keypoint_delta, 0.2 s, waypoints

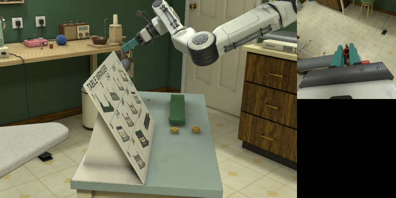R -91 304 1574, -82 57 6, 8 0 100, 20. Base. Camera 517, 1 32 95, 100 -2 0

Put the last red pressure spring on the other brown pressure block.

R501513501500499512498499486 B500500500
